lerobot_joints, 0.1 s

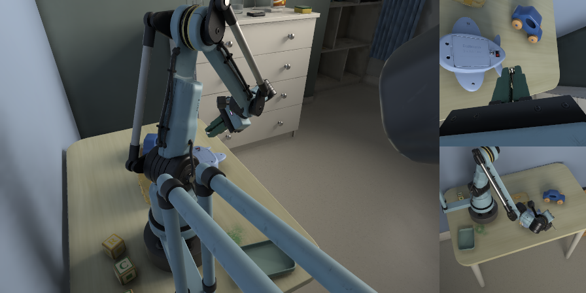R joints -27 21 140 44 103 18, 201 268 102, -51 50 -70, -7 78 62, 9. Camera -97 -412 526, 36 76 -54, 90 -44 -1
{"j1.pos": -27.3, "j2.pos": 21.1, "j3.pos": 140.3, "j4.pos": 44.4, "j5.pos": 103.1, "j6.pos": 17.8, "grip.pos": 10}

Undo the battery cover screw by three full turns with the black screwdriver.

{"j1.pos": -28.5, "j2.pos": 34.2, "j3.pos": 144.0, "j4.pos": 58.1, "j5.pos": 105.1, "j6.pos": 40.7, "grip.pos": 8}
